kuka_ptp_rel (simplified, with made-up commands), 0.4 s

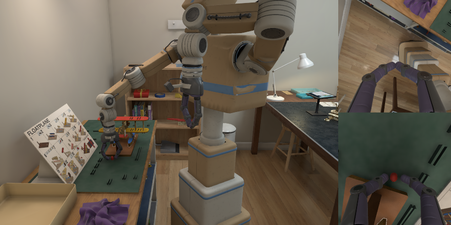R joints 62 12 -90 31 -63 -8 118, 450 -268 25, -1 0 -100, 98 -19 -1, 25, tips 0 -21 146, 0 20 146. L joints 130 46 -114 115 -84 26 -115, 347 322 387, 0 0 -100, 0 -100 0, 0, tips 0 9 145, 0 -5 146. Torso joints 607. Base. Camera 759 941 667, -45 -84 -31, -88 48 -1

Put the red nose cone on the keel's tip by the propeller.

R: PTP_REL {A1 0.02, A2 -0.14, A3 -0.06, A4 -0.31, A5 0.00, A6 0.14, A7 -0.12}
R: GRIP(5.0)
R: SET_thumb({thumb_x 0.0, thumb_y 6.0, thumb_z 0.1})
R: SET_index({index_x 0.0, index_y -5.2, index_z -0.7})
L: PTP_REL {A1 -0.06, A2 -0.10, A3 -0.04, A4 -0.21, A5 0.01, A6 0.00, A7 -0.13}
L: GRIP(0.2)
